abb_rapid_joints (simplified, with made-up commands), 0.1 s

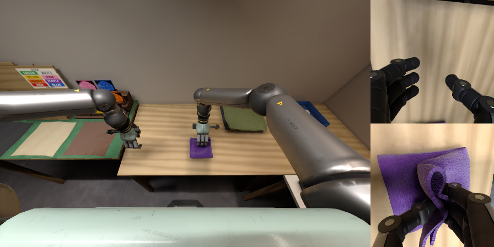R joints 84 7 -120 60 -74 27 -37, 511 -99 810, -37 -1 -93, -93 0 37, 0, tips 0 -3 142, 23 12 147, 0 14 151, -23 11 147. L joints 99 54 -116 120 -68 -12 -27, 469 264 903, 14 0 -99, 99 -1 14, 36, tips 0 28 145, 23 -26 147, 0 -26 146, -23 -26 147. Torso joints 769. Base. Head 0 52. Camera 131 1 1489, 61 0 -79, 0 -100 0
T_ROB_R: MoveAbsJ [84.3,7.1,-119.9,60.1,-73.6,27.2,-37.1], v10, fine, tool0;
T_ROB_R: g_MoveTo 0.0;
T_ROB_R: Set_thumb [0.0,-2.9,141.6];
T_ROB_R: Set_index [23.0,11.7,146.9];
T_ROB_R: Set_middle [0.0,14.1,150.5];
T_ROB_R: Set_ring [-23.0,11.3,146.6];
T_ROB_L: MoveAbsJ [98.7,53.7,-115.6,119.7,-67.6,-11.9,-27.2], v10, fine, tool0;
T_ROB_L: g_MoveTo 36.5;
T_ROB_L: Set_thumb [0.0,27.9,144.8];
T_ROB_L: Set_index [23.0,-25.9,146.7];
T_ROB_L: Set_middle [0.0,-26.2,146.5];
T_ROB_L: Set_ring [-23.0,-26.3,146.6];
Set_torso [769.3];
Set_base [0.0,0.0,0.0];
Set_head [0.1,52.0];

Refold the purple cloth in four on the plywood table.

T_ROB_R: MoveAbsJ [84.2,6.9,-120.1,59.5,-73.6,27.4,-37.4], v30, fine, tool0;
T_ROB_R: Set_thumb [0.0,15.3,129.9];
T_ROB_R: Set_index [23.0,11.0,146.6];
T_ROB_R: Set_middle [0.0,-12.0,139.0];
T_ROB_R: Set_ring [-23.0,11.1,146.6];
T_ROB_L: g_MoveTo 36.1;
T_ROB_L: Set_thumb [0.0,27.6,144.7];
T_ROB_L: Set_index [23.0,-26.2,146.7];
T_ROB_L: Set_middle [0.0,-27.0,146.5];
T_ROB_L: Set_ring [-23.0,-26.4,146.5];
Set_base [0.2,0.0,0.0];
